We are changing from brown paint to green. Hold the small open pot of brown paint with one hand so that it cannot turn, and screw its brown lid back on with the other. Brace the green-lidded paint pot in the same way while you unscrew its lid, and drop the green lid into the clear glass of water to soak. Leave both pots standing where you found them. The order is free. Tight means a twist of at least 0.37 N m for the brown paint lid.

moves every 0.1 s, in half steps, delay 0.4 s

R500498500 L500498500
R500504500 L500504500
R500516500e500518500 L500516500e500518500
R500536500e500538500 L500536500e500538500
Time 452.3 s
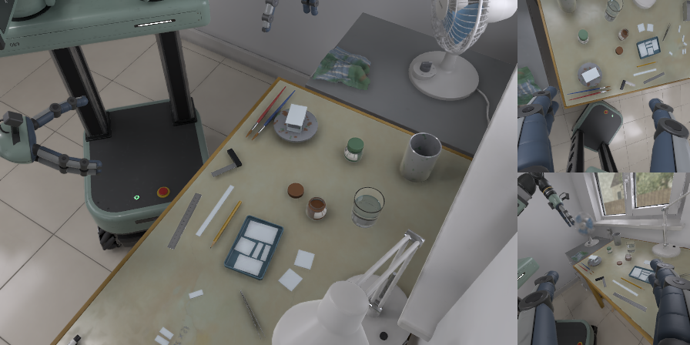C555 R419679395590527535531519407126t500425646i512574647m488574647e361663399 L516676477501595469431478431126t500575645i512426647m488426647e495629506

R499554498e500554500 L499552498e500554500
R499564498e500564500 L499564498e498564501
R497568500e500568500 L499568498e498568501
R498566501e500566500 L500566500e498566501
R500554500e500556500 L498554501e500556503
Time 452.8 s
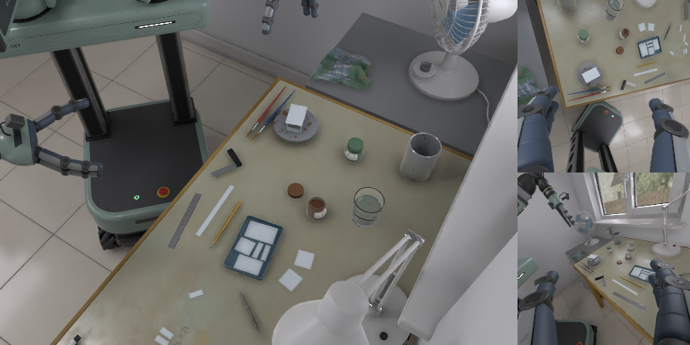C555 R419682395590527535530519407126t500425646i512574647m488574647e361666399 L516678477501595469431478431126t500575645i512426647m488426647e495631507

R500536500e500540500 L498536501e500540500
hold
hold
hold
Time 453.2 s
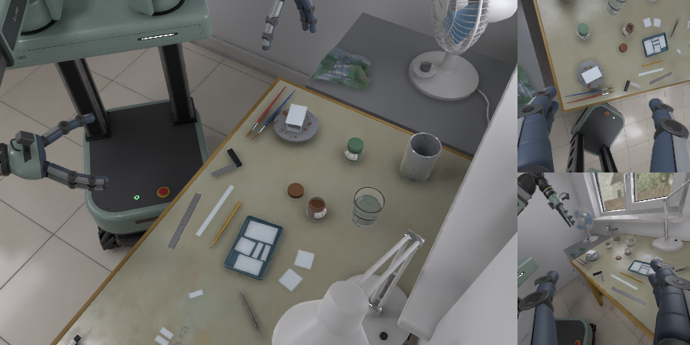C555 R419693395590527535531519407126t500425646i512574647m488574647e361676399 L516689477501595469431478431126t500575645i512426647m488426647e495642506

hold
L501508489499498496500t500495500i500506500m500506500
L505516475498498491500t500488500i500512500m500512500
L511528457496496485500t500488500i500512500m500512500
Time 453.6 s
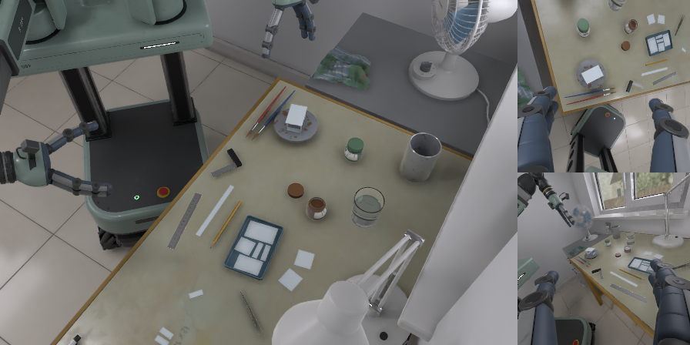C555 R419697395590527535530519407126t500425646i512574647m488574647e361681399 L516694477501595469431478431126t500575645i512426647m488426647e495647507

L520536442496494480500t500490500i500511500m500511500
L527546423495492475500t500493500i500511500m500511500
L533550408494492474500t500495500i500511500m500511500
L530558398493492469500t500495500i500511500m500511500
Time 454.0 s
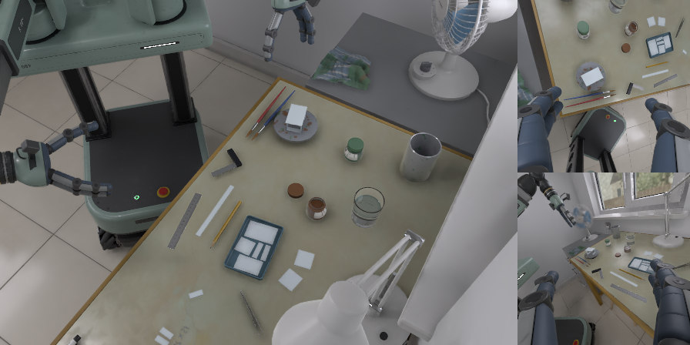C555 R419698395590527535530519407126t500425646i512574647m488574647e361681399 L516695475504595468431479430115t500567646i512435647m488435647e494648506

L522564391493490467500t500494500i500511500m500511500
L511570390491488464500t500492500i500511500m500511500
L502572389491488461500t500491500i500512500m500512500
L493576391490488459500t500491500i500505500m500505500
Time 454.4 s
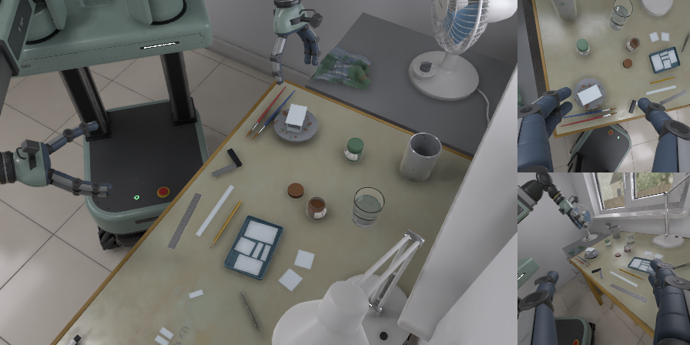C555 R419698395590527535530519407126t500425646i512574647m488574647e361681399 L521703462517592466432486428093t500558646i512448647m488448647e492654498

L486578395491488458500t500491500i500505500m500505500
L478582401490488456500t500491500i500504500m500504500
L470582410490488456500t500491500
L463584427490488456500t500498499i500504499m500504499
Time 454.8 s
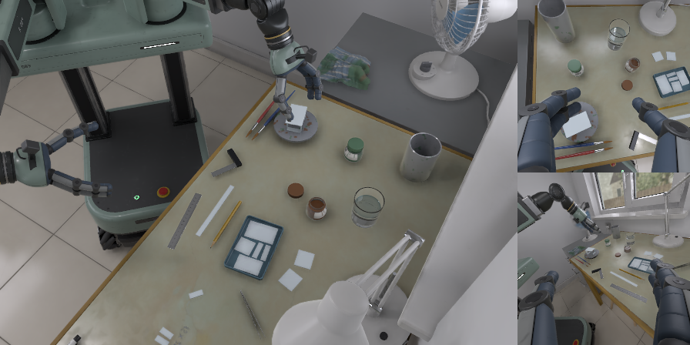C555 R419698395590527535530519407126t500425646i512574647m488574647e361681399 L524714444537586464435497424071t500549646i512461647m488461647e485665485

L459582443490490459500t500488498i500511498m500511498
L462574457491490464500t500495499i500503499m500503499
L469562466492492468500t500499500i500498500m500498500
L479546471494494474500
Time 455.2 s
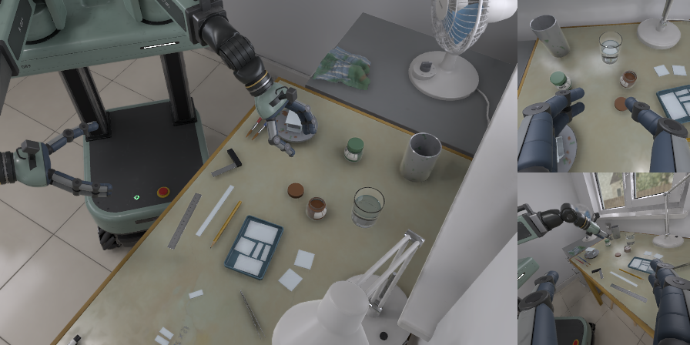C555 R419698395590527535530519407126t500425646i512574647m488574647e361681399 L521728429559573465442508419056t500538646i512465647m488465647e474681473

L487534477495496481500i500496501m500496501
L493520485
hold
hold
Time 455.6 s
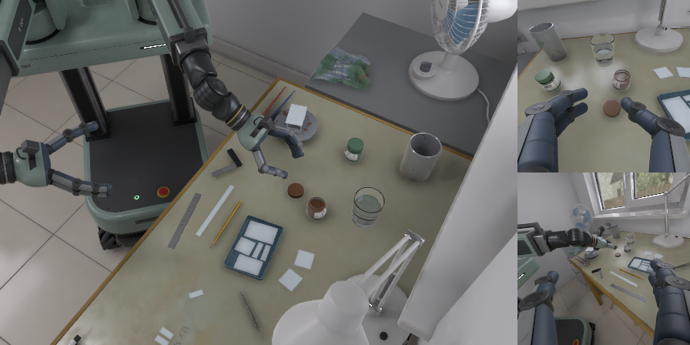C555 R419698395590527535530519407126t500425646i512574647m488574647e361681399 L516739422574557465449515415048t500534645i512468646m488468646e462698466

hold
hold
hold
hold
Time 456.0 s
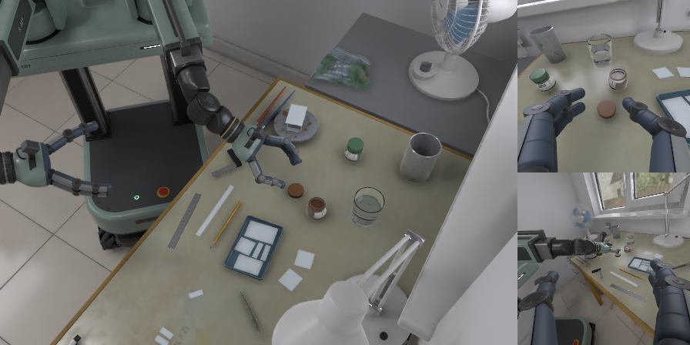C555 R419698395590527535530519407126t500425646i512574647m488574647e361681399 L515743419578552465451517414053t500536645i512466647m488466647e458705463

hold
hold
L500496500
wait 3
L504510499
L509524498
L513542494
L519554492
L518556490
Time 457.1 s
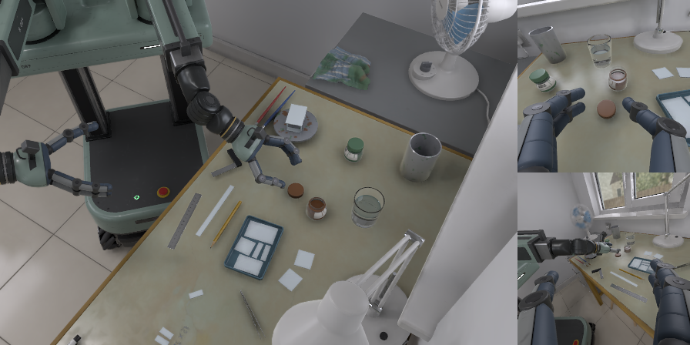C555 R419698395590527535531519407126t500425646i512574647m488574647e361681399 L515743419578552465451517414053t500536645i512466647m488466647e458705463

L516550492502500499500
L512536495
L509524498
L506512498
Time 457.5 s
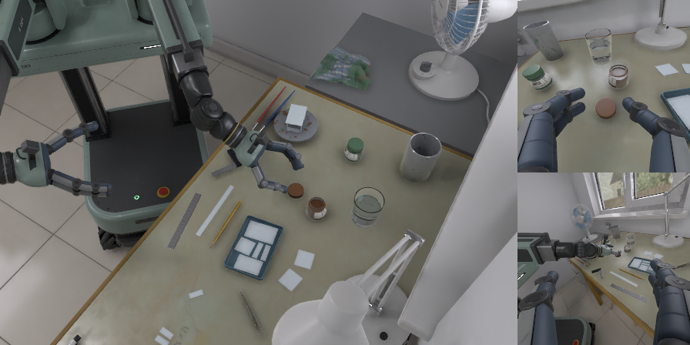C555 R419698395590527535530519407126t500425646i512574647m488574647e361681399 L517748419578552465451517414053t500536645i512466647m488466647e460709462

L502506499
hold
hold
hold
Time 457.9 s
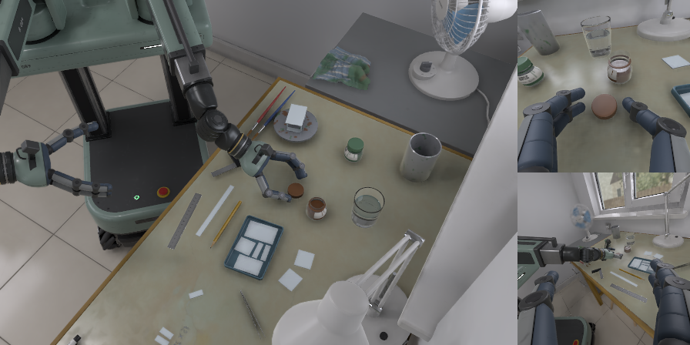C555 R419698395590527535530519407126t500425646i512574647m488574647e361681399 L519755418579551466451518414053t500536645i512466647m488466647e462715460

L500500500
hold
hold
L500500500
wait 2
Lt500494500i500506500m500506500
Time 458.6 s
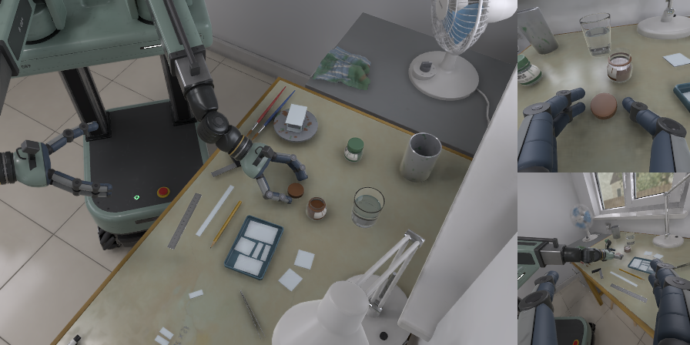C555 R419698395590527535531519407126t500425646i512574647m488574647e361681399 L519756417579551466451518415053t500536645i512466647m488466647e462716460

Lt500488500i500512500m500512500
Lt500488500i500512500m500512500
Lt500496499i500504499m500504499
Lt500487496i500510497m500511497
Lt500476490i500517494m500520493
Lt500471487i500520492m500524491
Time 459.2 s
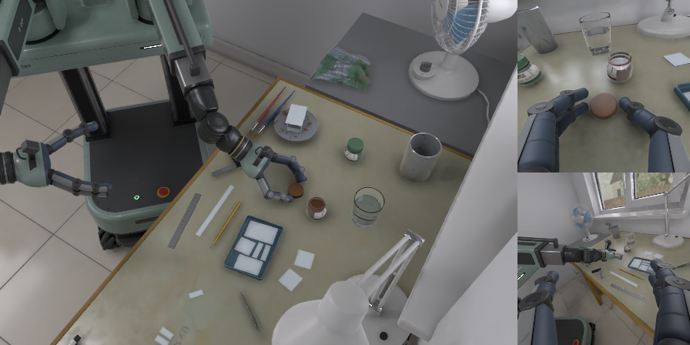C555 R419698395590527535530519407126t500425646i512574647m488574647e361681399 L519756417579551466451518415038t500528645i512473647m488473647e462716460

Lt500474488i500516494m500528490
L500496500t500481493i500506499m500529491
L500486500t500486495i500499502m500527492
L500470500t500490497i500495503m500525493
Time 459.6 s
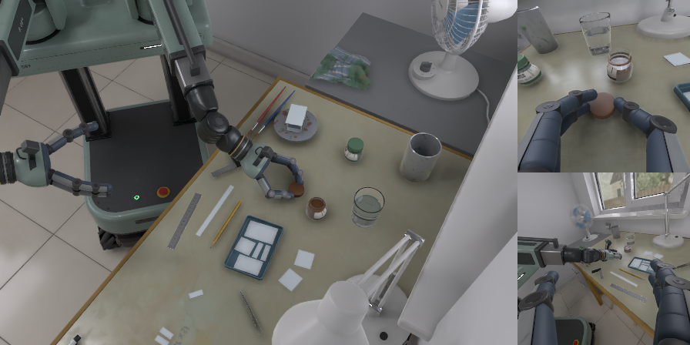C555 R419698395590527535531519407126t500425646i512574647m488574647e361681399 L519756417579551466451518415024t500521644i512487643m488472647e462716460

L500448500t500494498i500493503m500522494
L502430499t500494499i500494503m500516496
L510422490498506501500t500502502i500493503m500502500
L516424482498512501500t500512505i500488504m500490504
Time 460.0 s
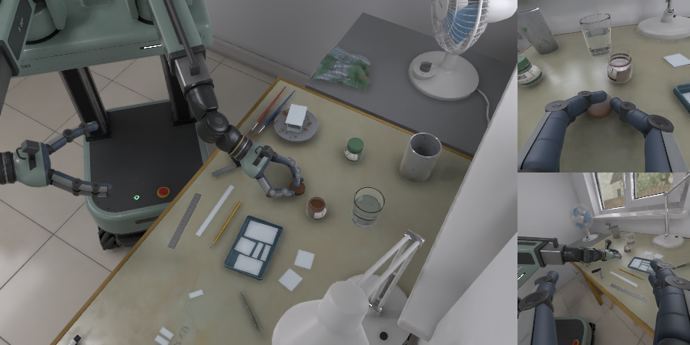C555 R419698395590527535531519407126t500425646i512574647m488574647e361681399 L519755417579551466451518415015t500516642i512495641m488472647e462716460

L522444477500524503500
L518466480500522500500
hold
hold
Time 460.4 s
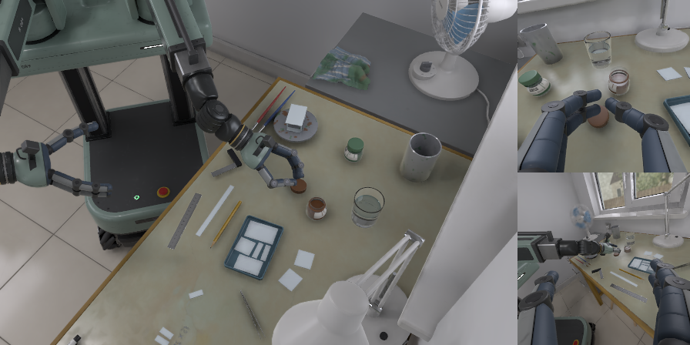C555 R419698395590527535531519407126t500425646i512574647m488574647e361681399 L520745416578552465450517415007t500512642i512488644m488488644e463708460

L502496499500502500500
hold
hold
hold
